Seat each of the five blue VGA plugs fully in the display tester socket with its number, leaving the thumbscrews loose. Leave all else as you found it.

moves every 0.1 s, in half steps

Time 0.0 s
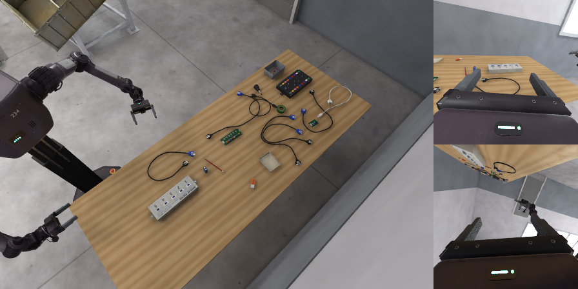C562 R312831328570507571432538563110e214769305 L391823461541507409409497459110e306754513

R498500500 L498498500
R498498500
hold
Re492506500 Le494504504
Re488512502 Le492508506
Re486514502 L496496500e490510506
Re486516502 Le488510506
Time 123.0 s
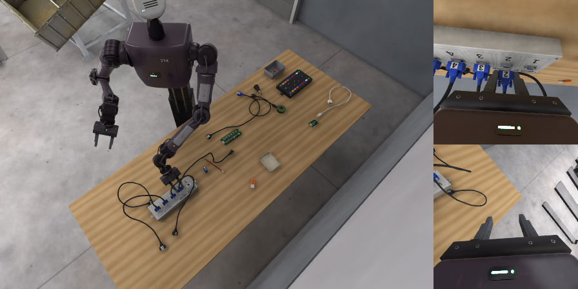C562 R350794400465577446409459500058e330778506 L444864366548569446574500567033e479781444

L502496502
hold
hold
L502498504
L502500504
L502504504
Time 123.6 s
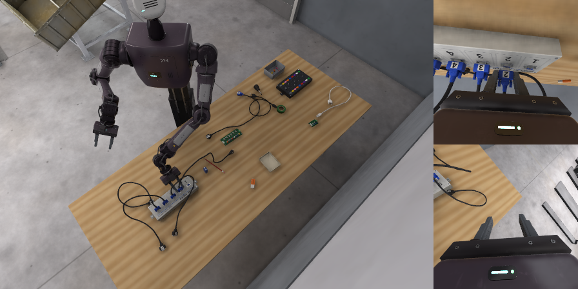C562 R350794400465577446409459500058e330778507 L444864366548569446574500567033e479781444

L502506504
L502510502
L500514504
L502516504
L502522502
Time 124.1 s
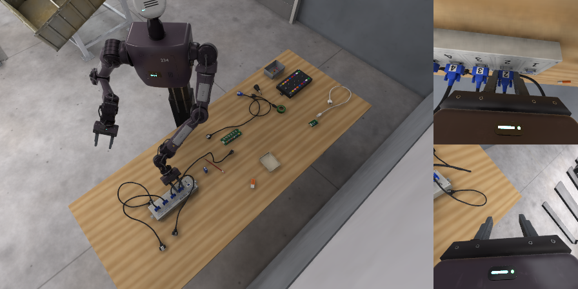C562 R350794401465577446409459500058e330777506 L445865366549568446574501567033e476781445

L502522502
L502518502
hold
hold
L502512504
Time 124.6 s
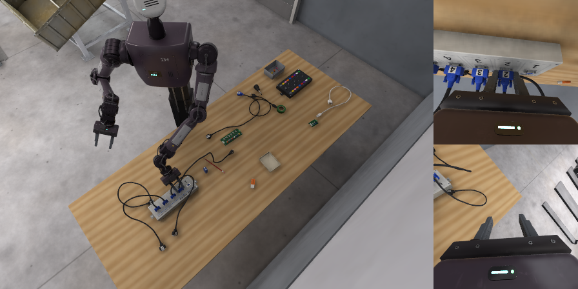C562 R351794401465577446409459500058e330778506 L445866366549568446574501568033e474780445

L502504504
L502498504
L502494504e518500494
L500492504
hold
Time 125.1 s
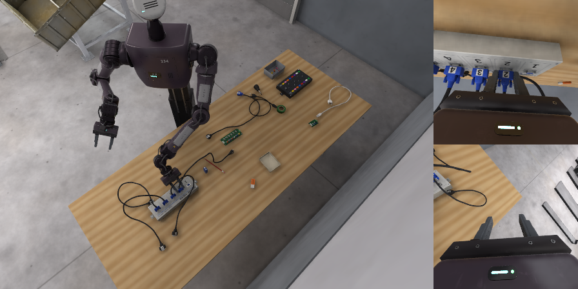C562 R350794400465577446409459500058e330778506 L445866366548570447574500567033e478781444

hold
hold
L500492502498500500510
hold
hold
hold
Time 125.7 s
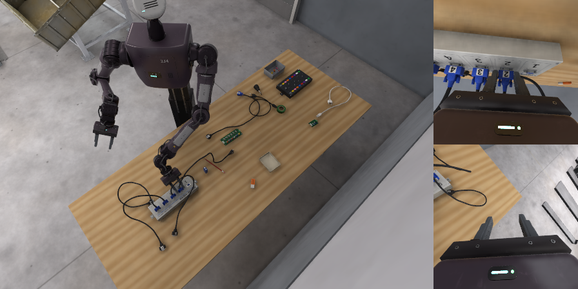C562 R350794400465577446409459500058e330778507 L445866366548570447574500567035e478781444

hold
hold
L504500504
L496496510
L488490522500500500515
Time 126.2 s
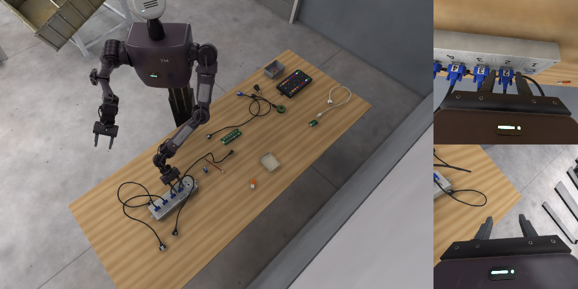C562 R350794400465577446409459500058e330778506 L443865367548569446574501567043e478781444

L473478541500500504500
L463470561500502508500
L470468579500504518500
L490472594499506528500
L514480600499506538500
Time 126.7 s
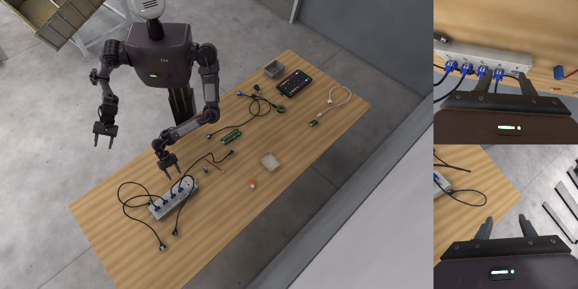C562 R350794400465577446409459500058e330778506 L436858388533577445576514564058e492784447

L530486599501504546500
L538490591503502550500
L542492585503500552500e620498610
L548492587503498548500e616480618
L554492593505496544500e608462616
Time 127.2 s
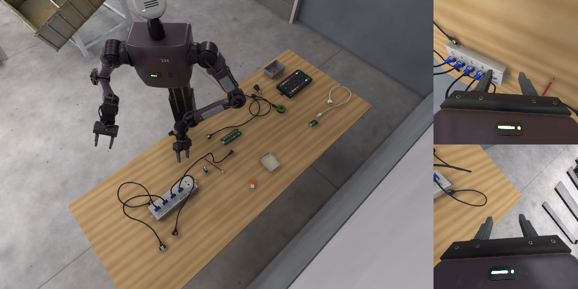C562 R351794400465577446409459500058e330778507 L448855413494585448562544565058e526783471

L560492599509496534500e598442594
L566494603512498524500e589426566
L570496605514498516500e581418546
L572498607514500512500e571412529
L572500607516502508500
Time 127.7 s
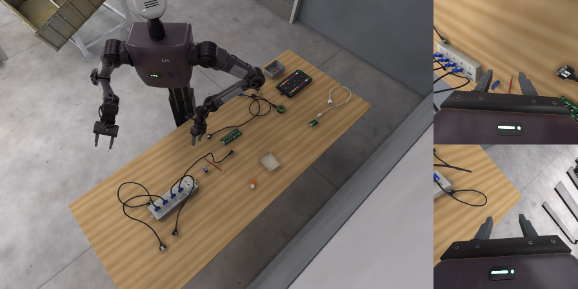C562 R351794400465577446409459500058e330778506 L465854439479588457552547571058e550763489

L572500607518502506500
L572500607520504506500
L572502607520506506500
L572502607522506508500
L570500609524506508500
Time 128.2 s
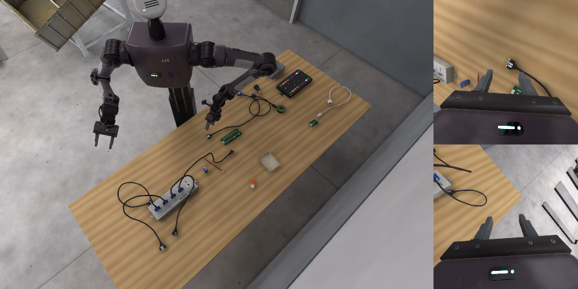C562 R351794400465577446409459500058e330778506 L487854472471593478552535578058e562737488

L572500609526504509500
L572500609528504509500
L572500609528506511500
L570498609528506511500
L570498609528508513500
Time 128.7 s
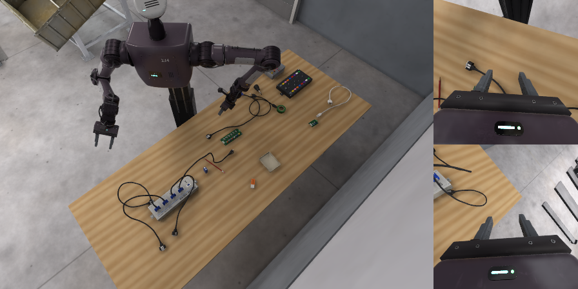C562 R351794400465577446409459500058e330778506 L506854499462593501553520582058e564722483

L570498609526510515500
L572496609526506515500
L570496609526502515500
L568496607524498514500
L568498605524494512500
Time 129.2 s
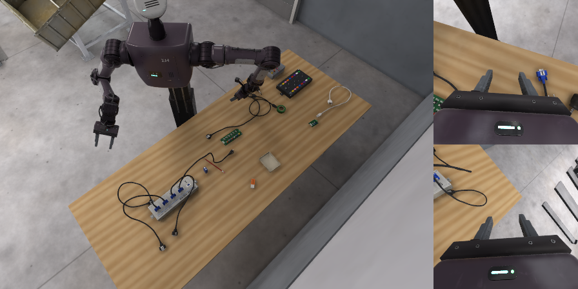C562 R351794400465577446409459500058e330778506 L528853532449582526554507584058e564723484

L566500605524488512500
L560504597520480512500
L550520587514478510500
L539536573508480508500
L517552548502486504500
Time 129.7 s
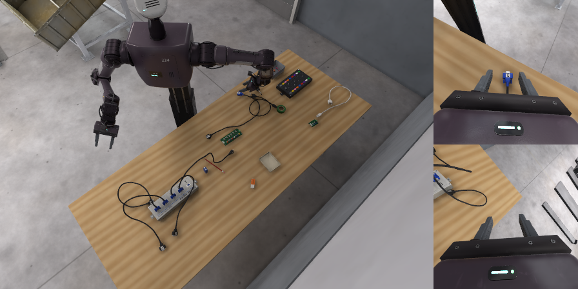C562 R351794400465577446409459500058e331778506 L542857553436572527539499592058e561739497

L501558526500492500500
L494548510
L494530500498500498500
L496514498
hold
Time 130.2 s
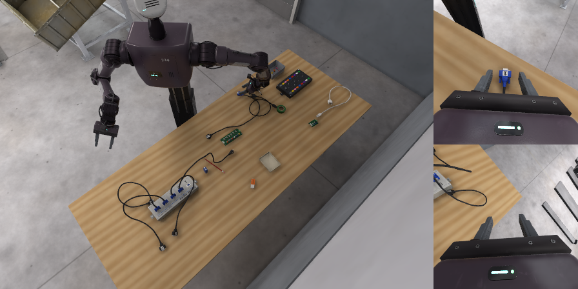C562 R351794400465577446409459500058e330778506 L541868557435572524535500594058e555750505

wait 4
L496500502
hold
hold
L498498500
hold
L500500500500498500472
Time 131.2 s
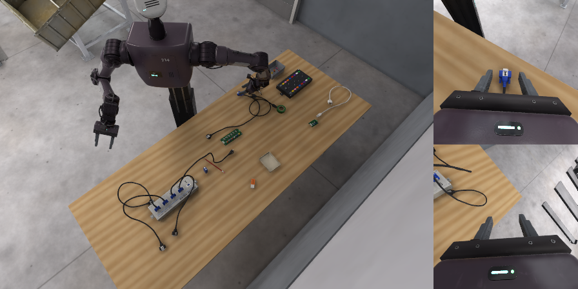C562 R351794400465576446409459500058e330778506 L541868557435572525535500594058e555750505

L504506498
L510514496
L518522492
L522530492
L514530496
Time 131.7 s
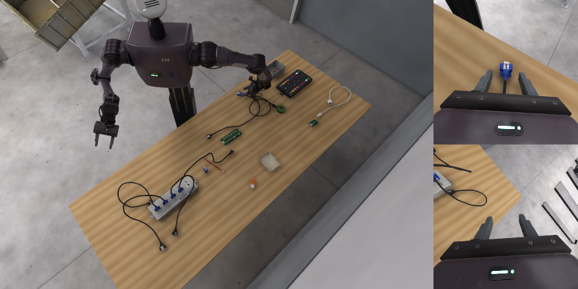C562 R351794400465577446409459500058e330778506 L544872555435572524535500594058e552756507

L502528498500500500500
L496520502
L494514502
L496506502
hold
